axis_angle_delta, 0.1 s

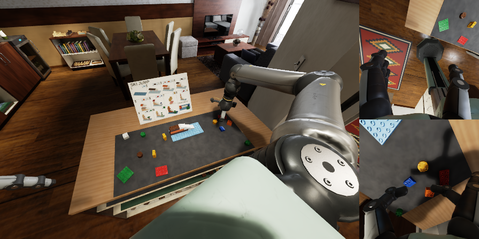R 440 -582 100, 1 1 -100, 66 -75 0, 44, tips 0 -32 129, 23 103 129, 0 30 131, -23 102 129. L 350 249 385, 0 -1 -100, 0 -100 1, 126, tips 0 76 145, 23 -74 147, 0 -74 147, -23 -74 147. Base. Head -33 48. Camera 119 -44 688, 56 -36 -74, -54 -84 0

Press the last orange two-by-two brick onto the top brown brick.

right position: -1.8 -4.9 -1.5; rotation: 0.01 0.01 -1.00 7.5; gripper: 4.4; thumb: 0.0 0.0 0.0; index: 0.0 -0.1 0.0; middle: 0.0 0.0 0.0; ring: 0.0 0.0 0.1
left position: 0.0 0.0 0.0
base: 0.0 0.0 0.0
head: 0.1 0.0
